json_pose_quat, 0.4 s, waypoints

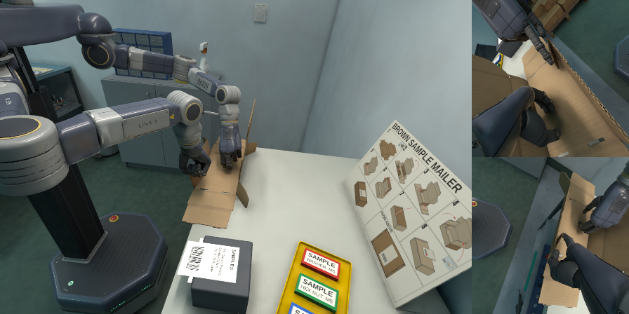R 460 -144 867, -18 -46 -87, 33 80 -49, 0, tips 31 83 87, 24 152 85, 5 40 64, -10 38 59, -21 38 54. L 571 54 821, 15 23 -96, -2 97 23, 34, tips 15 -21 125, 23 -68 123, 6 -73 125, -10 -40 66, -22 -39 60. Base. Camera 625 -649 1319, -3 83 -56, 99 8 6
{"right": {"position": [0.460, -0.144, 0.867], "rotation": [0.047, -0.187, -0.949, 0.251], "gripper": 0.000, "thumb": [0.031, 0.083, 0.087], "index": [0.024, 0.152, 0.085], "middle": [0.005, 0.040, 0.064], "ring": [-0.010, 0.038, 0.059], "little": [-0.021, 0.038, 0.054]}, "left": {"position": [0.571, 0.054, 0.821], "rotation": [0.076, 0.000, 0.990, 0.119], "gripper": 0.034, "thumb": [0.015, -0.021, 0.125], "index": [0.023, -0.068, 0.123], "middle": [0.006, -0.073, 0.125], "ring": [-0.010, -0.040, 0.066], "little": [-0.022, -0.039, 0.060]}, "base": [0.000, 0.000, 0.000]}

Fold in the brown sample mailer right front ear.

{"right": {"position": [0.463, -0.144, 0.865], "rotation": [0.049, -0.186, -0.949, 0.251], "thumb": [0.032, 0.083, 0.088], "index": [0.033, 0.133, 0.106]}, "left": {"position": [0.571, 0.059, 0.799], "rotation": [0.073, 0.000, 0.988, 0.136], "gripper": 0.053, "thumb": [0.015, -0.021, 0.124], "index": [0.026, -0.102, 0.124], "middle": [0.007, -0.075, 0.127], "little": [-0.021, -0.039, 0.060]}}
